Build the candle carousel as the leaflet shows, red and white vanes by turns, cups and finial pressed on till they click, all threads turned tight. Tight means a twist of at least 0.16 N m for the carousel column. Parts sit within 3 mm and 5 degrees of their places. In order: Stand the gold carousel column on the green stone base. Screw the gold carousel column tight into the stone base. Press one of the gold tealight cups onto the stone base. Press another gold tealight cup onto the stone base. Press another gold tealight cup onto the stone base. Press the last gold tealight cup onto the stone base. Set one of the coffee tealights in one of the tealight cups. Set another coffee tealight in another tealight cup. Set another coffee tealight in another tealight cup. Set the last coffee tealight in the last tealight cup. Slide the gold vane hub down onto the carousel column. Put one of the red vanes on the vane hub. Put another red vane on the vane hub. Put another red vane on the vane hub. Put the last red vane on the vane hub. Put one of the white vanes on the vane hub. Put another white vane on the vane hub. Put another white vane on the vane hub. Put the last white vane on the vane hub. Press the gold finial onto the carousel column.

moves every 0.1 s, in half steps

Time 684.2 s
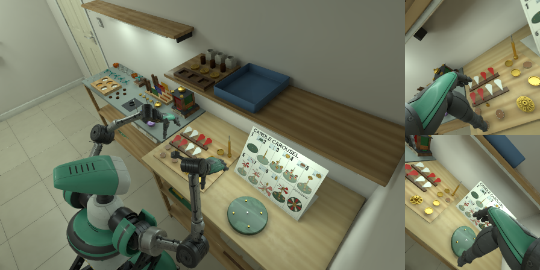C544 R491696394501600500561499580096t515488623i521606624m504606625r487607622l472604602e472720331 L441715486500600500439500420096t515512623i521394624m504394625r487393622l472396602e349704477

hold
R498494501502500499500
R496478511509500495500
R493448525522500491500
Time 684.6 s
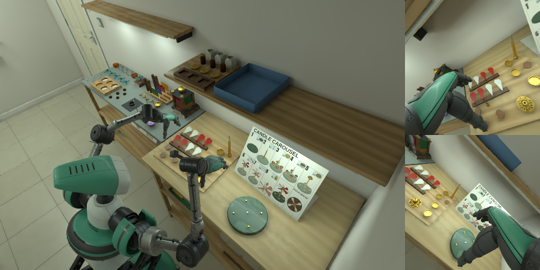C544 R491693396503600505561494579096t515488623i521606624m504606625r487607622l472604602e471720332 L441715486500600500439500420096t515512623i521394624m504394625r487393622l472396602e349704477

R488414540535500488500e501476528 L499498498
R479384548546498486500e502472541
R470366553556494485500e500470545
R463358551562490488500e498472549
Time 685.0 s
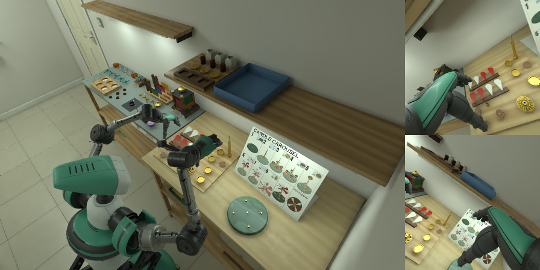C544 R486668408511591540556461573096t515488623i521606624m504606625r487607622l472604602e471713339 L441715486500600500439500420096t515512623i521394624m504394625r487393622l472396602e349704477

R462360544561486494500e498474552
R462372533558484499500e498480549
R469392522551486503500e499486541
R478422514538488504500e499492533
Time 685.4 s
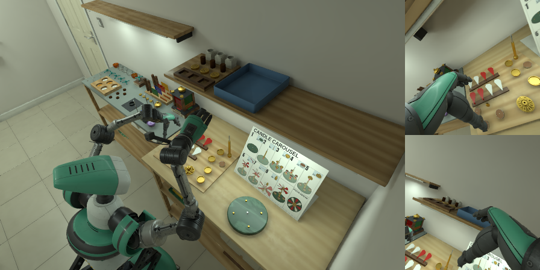C544 R479642415505569572549435559096t515488623i521606624m504606625r487607622l472604602e471708350 L441714486500600500439500420096t515512623i521394624m504394625r487393622l472396602e349704477

R488452508524492503500e499496520
R494480502513496502500e501498507
Re503502503
R499498498
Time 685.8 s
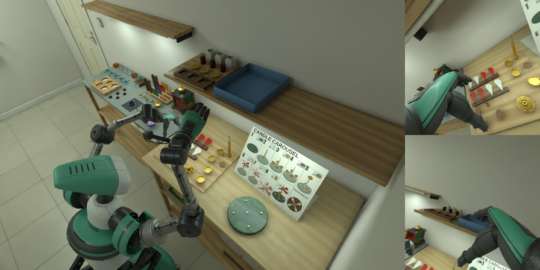C544 R478638416502563577548432555096t515488623i521606624m504606625r487607622l472604602e471708353 L441714486500600500439500420096t515512623i521394624m504394625r487393622l472396602e349704477

hold
hold
L497514484497504500500
L494530466493512498500
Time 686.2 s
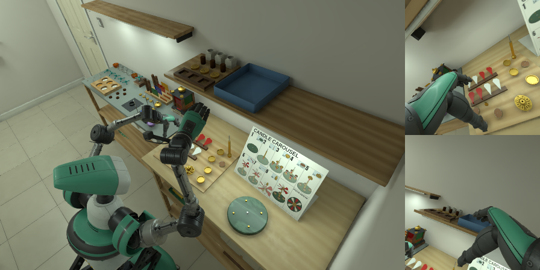C544 R478638416502563577548431555096t515488623i521606624m504606625r487607622l472604602e471708353 L440717484500600498438499422096t515512623i521394624m504394625r487393622l472396602e349704478

L491548444487524498500
L488562428480536496500
L488568423478540496500
L489564427477538499500e482544531
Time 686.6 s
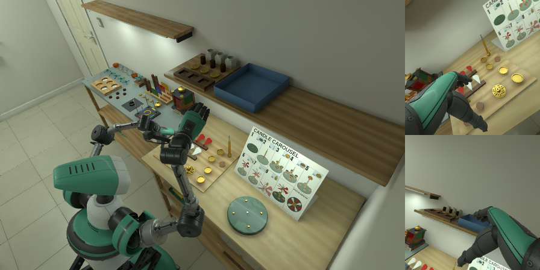C544 R477638416502563577548432555096t515488623i521606624m504606625r487607622l472604602e471708353 L438730468500599485420491440096t515512623i521394624m504394625r487393622l472396602e344713486

L491552441484526500500e490530519
L494536457490516501500e494518511
L497518476e500512506
Le501504502
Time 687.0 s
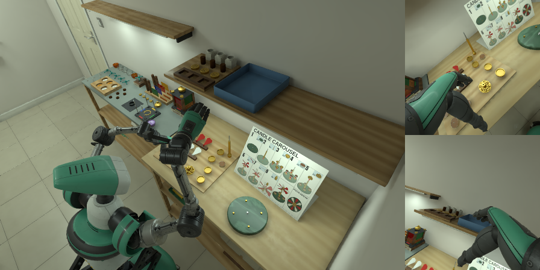C544 R477638416502563577548431555096t515488623i521606624m504606625r487607622l472604602e471708353 L437736460498598479414488450096t515512623i521394624m504394625r487393622l472396602e342717489

hold
hold
hold
B502496498
B507488494
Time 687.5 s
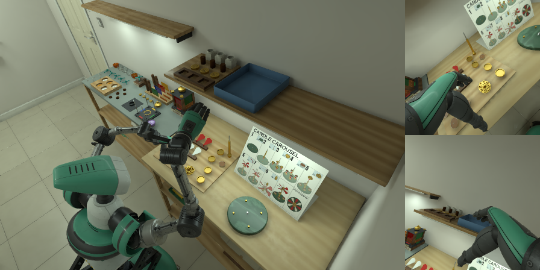C544 R478637416503563577548431555096t515488623i521606624m504606625r487607622l472604602e471708352 L438736460498598479414488450096t515512623i521394624m504394625r487393622l472396602e343717489

B513477489
L509504498 B519466485
B524457481
R510502496 B527451477
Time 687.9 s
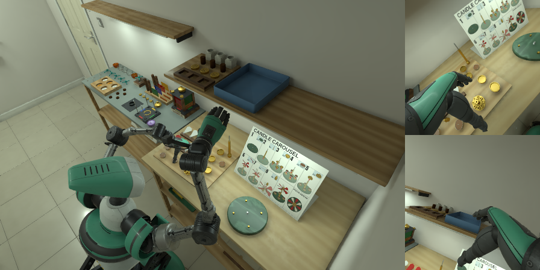C544 R498638407506563577551432552096t515488623i521606624m504606625r487607622l472604602e485708345 L460737453497598479412488454096t515512623i521394624m504394625r487393622l472396602e363718487

B529447475
B531444474
B532442473
B531443473
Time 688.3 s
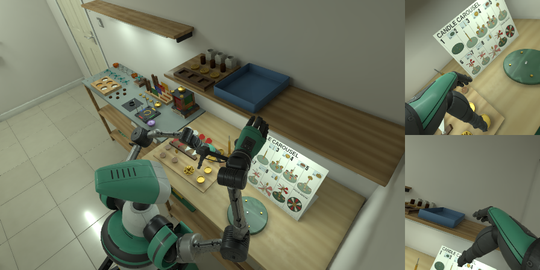C544 R528638390512563576555431548096t515488623i521606624m504606625r487607622l472604602e510708330 L494736439495598479409487461096t515512623i521394624m504394625r487393622l472396602e399718481

B529447475
B526452477
B523459481
B518467485
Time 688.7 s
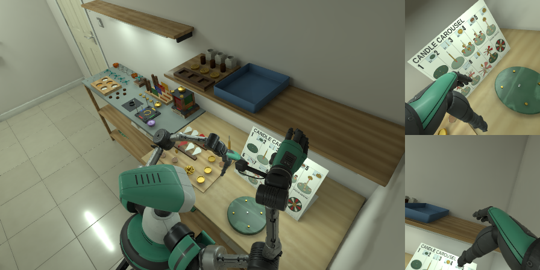C544 R552638374517563576558432544096t515488623i521606624m504606625r487607622l472604602e530708315 L520737426494598480406487467096t515512623i521394624m504394625r487393622l472396602e430718473

B513477489
B507488494
hold
hold
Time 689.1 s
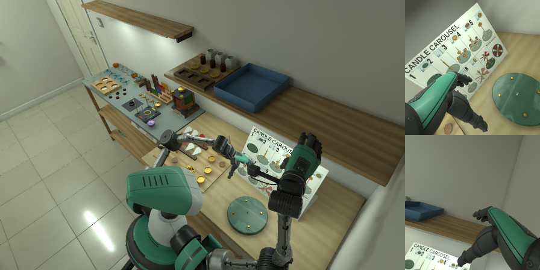C544 R557638371518563575558432544096t515488623i521606624m504606625r487607622l472604602e537708310 L526737423493598480406487469096t515512623i521394624m504394625r487393622l472396602e440718470

hold
hold
hold
hold
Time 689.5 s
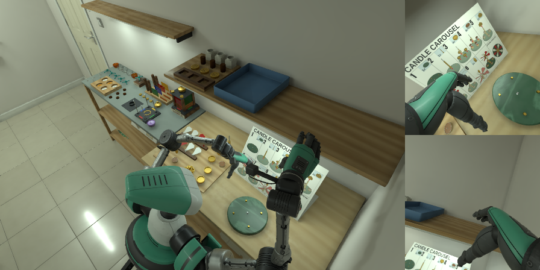C544 R557638371518563575559432544096t515488623i521606624m504606625r487607622l472604602e536708310 L526737423494598480406487469096t515512623i521394624m504394625r487393622l472396602e439718471

hold
hold
R496494498 L499494498
R495480494e502484514 L497480497502500499500e511508498
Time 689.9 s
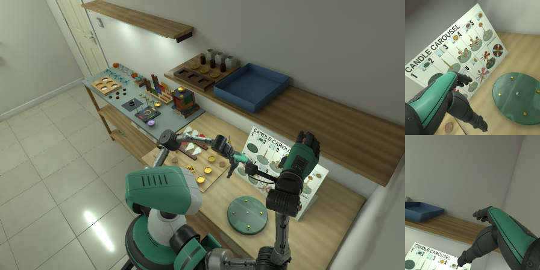C544 R556637371518563575558432544096t515488623i521606624m504606625r487607622l472604602e536707311 L526736423494598480406488469096t515512623i521394624m504394625r487393622l472396602e439717470

R491462492502500499500e503468521 L496460495e515504492
R489446494e499454520 L495446497e512488487
R493442495e493448519 L496444498e511482482
R499444498e490446516 L499444498e507476481
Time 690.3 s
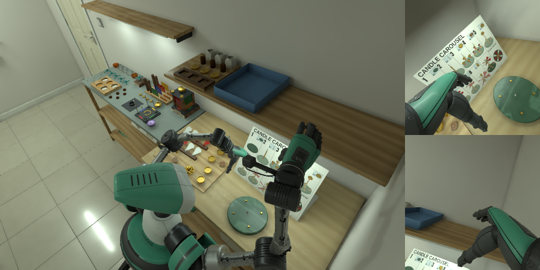C544 R554625369518562576558431543096t515488623i521606624m504606625r487607622l472604602e535698315 L525723422495598480406489469096t515512623i521394624m504394625r487393622l472396602e442716468

R503454503e494454511 L501454502e504474483
R504460502e495458507 L501460502e501474483
R503458503e494458505 L501460502e501474483
R503458503e494460505 L501460502e501474483
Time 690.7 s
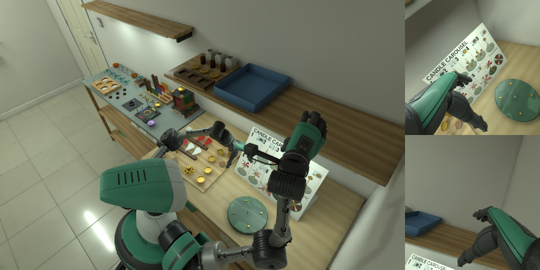C544 R555615370518563576558431543096t515488623i521606624m504606625r487607622l472604602e534688317 L525714423494598480406488469096t515512623i521394624m504394625r487393622l472396602e443710464

R504464505e495462510 L501464502e503480482
R505474506e499472511 L503474503e504488483
R508488509497500500500e502484511 L503490503498500501500e505502485
R508498506e502494511 L504500502e508510491
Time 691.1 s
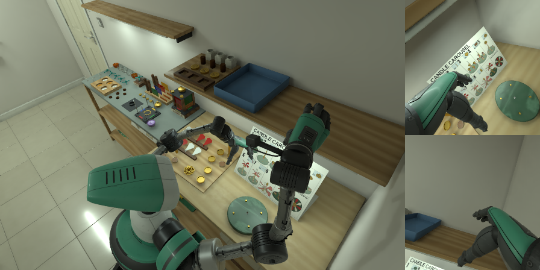C544 R556611371518563575558431544096t515488623i521606624m504606625r487607622l472604602e534682319 L526710423494598480406488469096t515512623i521394624m504394625r487393622l472396602e444707460

R503502503
hold
hold
hold
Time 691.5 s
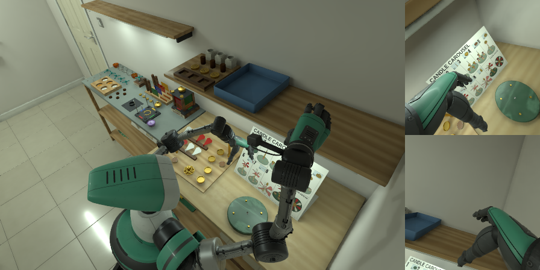C544 R557611371518564575558432544096t515488623i521606624m504606625r487607622l472604602e534682320 L526710423494598480406487469096t515512623i521394624m504394625r487393622l472396602e444708460

L497498500
L497502508506504500500e490492506
L496508522510512499500e479482516
L492514539514518498500e459470529
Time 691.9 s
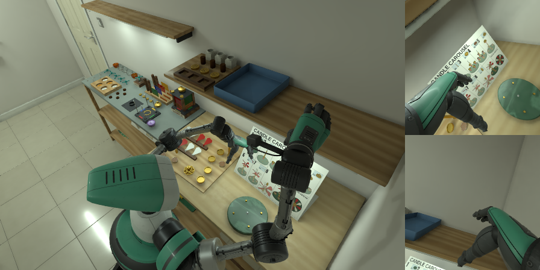C544 R557611371518563575558431544096t515488623i521606624m504606625r487607622l472604602e534682320 L525712426493599485404489474096t515512623i521394624m504394625r487393622l472396602e442707462

L485524559516522500500e441462536
L477526576516526500500e425458539
L467530590514524498500e410458540
L460532599510520496500e403458535
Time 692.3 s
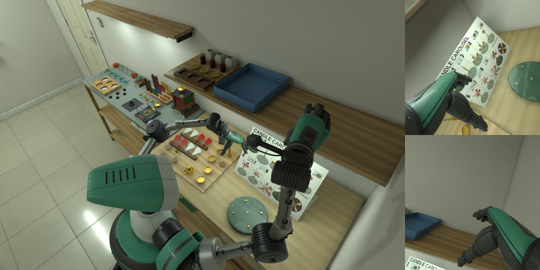C544 R557611371518563575558431544096t515488623i521606624m504606625r487607622l472604602e534682320 L520718444492600498401492490096t515512623i521394624m504394625r487393622l472396602e427698470

Re499498498 L457526602503516495500e402464528
L454524596499512493500e405476519
L457518581498508491500e418486513
L466512562496504490500e437490507
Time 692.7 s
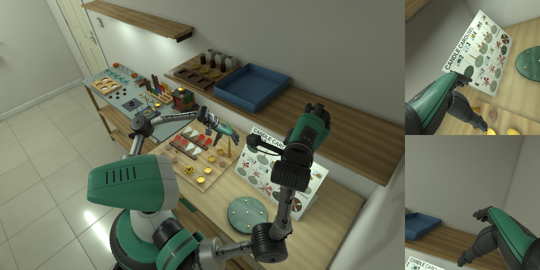C544 R556611371518564575558431544096t515488623i521606624m504606625r487607622l472604602e534682320 L511723463498600497400498498096t515512623i521394624m504394625r487393622l472396602e407693474

L478508538498502494500e460494503
L490502516
L497500503500500500500
hold
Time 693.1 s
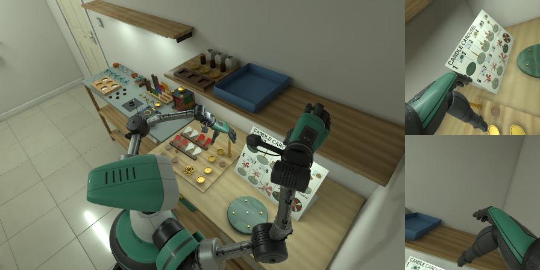C544 R556611371518563575558431544096t515488623i521606624m504606625r487607622l472604602e534682320 L509724467500600496400500499096t515512623i521394624m504394625r487393622l472396602e402692475

L500498500
L500498500
hold
Li501500500r500513502l500503502
Li502500500m501500500r500540494l502524507
Li502500500m502500500r502561468l506556494
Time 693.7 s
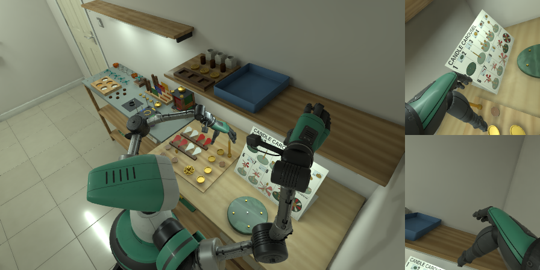C544 R556611371518563575558431544096t515488623i521606624m504606625r487607622l472604602e534682320 L509724467500600496400500499096t515512623i522395624m504394625r487410623l472402606e402692475

Lr503551450l507561465
Lr502524453l504538454
Lr501505474l501510464
Ll500499488
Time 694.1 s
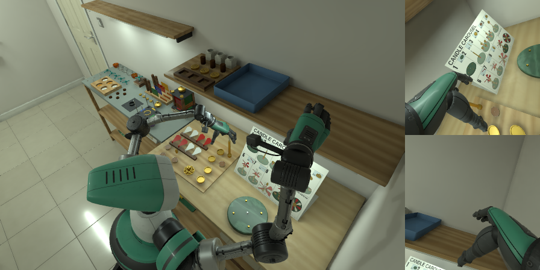C544 R556611371518563575558431544096t515488623i521606624m504606625r487607622l472604602e534682320 L509724467500600496400500499096t515512623i523394624m506394625r490460569l478462565e402692475

Lt500499500i501503501m500501500r500500497l501499495
L508506515500496500500t500494501i501510501m500507500
L520514535500490500500t500489501i500515501m500512500
L528520550500478500500t500485501i500512500m500512500
